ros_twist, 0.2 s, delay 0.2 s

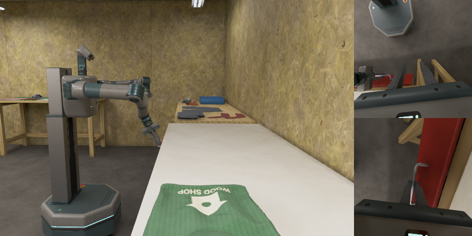R 615 -20 699, 45 -1 -89, 89 0 45, 12. L 478 270 912, 0 -9 -100, 0 100 -9, 48. Base. Camera 781 -1885 1206, -2 99 -16, 100 2 0

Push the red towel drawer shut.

right_twist: {linear: {x: 0.032, y: 0.000, z: 0.000}, angular: {x: 0.00, y: 0.00, z: 0.00}}
right_gripper: {position: 0.000}
left_twist: {linear: {x: 0.000, y: 0.000, z: 0.000}, angular: {x: 0.00, y: 0.00, z: 0.00}}
left_gripper: {position: 0.048}
cmd_vel: {linear: {x: 0.000, y: 0.000}, angular: {z: 0.00}}
